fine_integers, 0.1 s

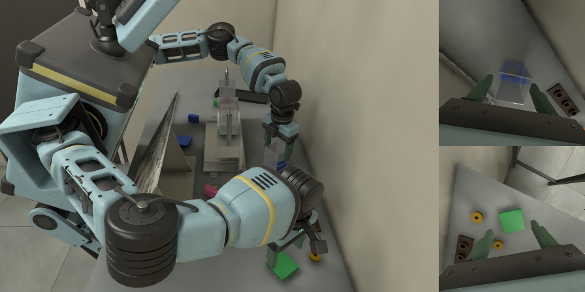R 540 -346 65, 0 0 -100, -81 -59 0, 78. L 576 24 74, 0 0 -100, 59 -81 0, 78. Base. Camera 389 -760 690, 0 80 -60, 100 0 0
54027,-34606,6497,-28034,14172,-17,7755,57598,2435,7363,-29845,-9740,-24,7822,0,0,0

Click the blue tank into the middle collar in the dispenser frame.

54040,-34614,6483,-28034,14172,-16,7755,57601,2445,7377,-29825,-9805,-95,7821,-21,16,-2
